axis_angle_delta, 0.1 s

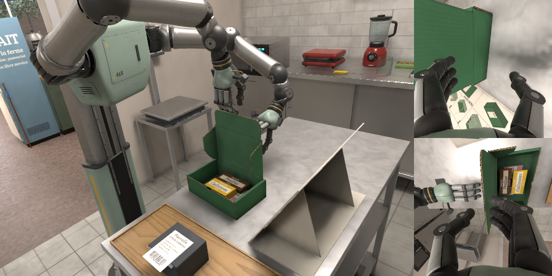R 530 32 1192, 11 24 -97, -39 -88 -26, 27, tips 0 -25 145, 23 20 147, 0 20 147, -23 20 147. L 571 134 992, -31 -66 -69, 28 63 -73, 102, tips 0 61 145, 23 -58 147, 0 -58 147, -23 -58 147. Base. Camera 854 -799 1516, -42 79 -44, 90 42 -11

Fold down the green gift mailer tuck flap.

right position: 0.2 0.6 -0.1; rotation: 0.70 -0.70 -0.16 0.2; gripper: 2.5; thumb: 0.0 0.3 0.0; index: 0.0 0.0 0.0; middle: 0.0 0.0 0.0; ring: 0.0 0.0 0.0
left position: -0.1 -0.1 -1.0; rotation: -0.72 -0.19 0.67 0.7; gripper: 12.2; thumb: 0.0 1.1 0.0; index: 0.0 -1.2 -0.1; middle: 0.0 -1.1 -0.1; ring: 0.0 -1.2 -0.1
base: 0.0 0.0 0.0
